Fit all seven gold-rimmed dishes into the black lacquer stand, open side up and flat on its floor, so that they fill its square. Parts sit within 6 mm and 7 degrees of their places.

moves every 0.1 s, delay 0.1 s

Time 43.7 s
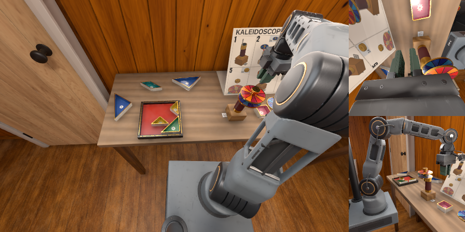C558 R591607360500600500514500401015e555543285 E501557

R525547492
R518546494500500500500
R511538496
R507529497
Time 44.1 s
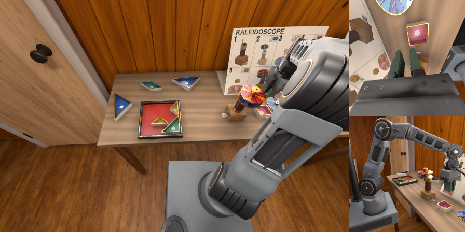C558 R602625357500600500515500401015e561545289 E501557

R503519499
R501511499
hold
hold
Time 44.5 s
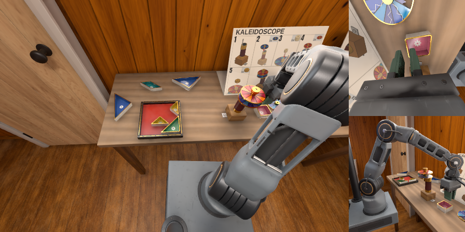C558 R604634356500600500514500401015e563547292 E501557

hold
R498506500
R497513501500501500500
R497517501
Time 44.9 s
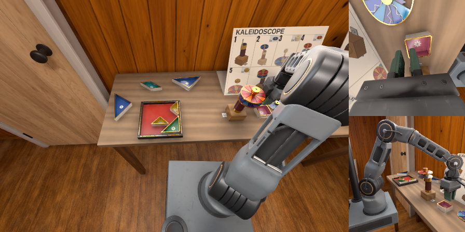C558 R604635356500600500514500401015e563547292 E501557

R499517500
R500514499
R500510500
R500505500
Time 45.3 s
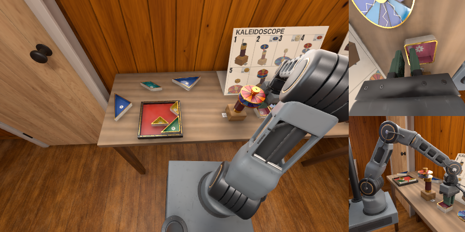C558 R604642356500600500514500401015e565548294 E501557

hold
hold
R500500500500500500485
hold
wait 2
